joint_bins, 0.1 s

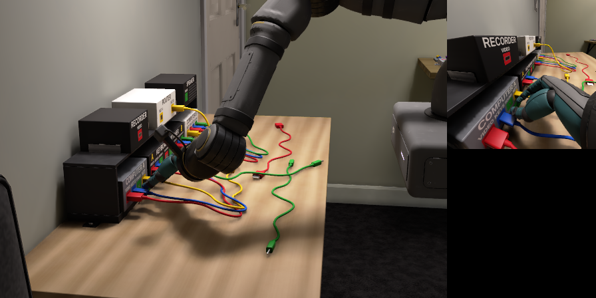R joints 12 74 33 91 53 -74 25, 601 -3 801, 78 -4 -63, -1 -100 6, 5, tips 14 27 104, 13 52 106, 6 37 62. Torso joints 580. Base. Camera 283 1009 1165, 17 -95 -28, -98 -17 -1

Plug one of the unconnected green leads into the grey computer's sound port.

128 128 128 128 128 128 128 47 128 128 129 128 128 128 128 128 128 128 128 128 128
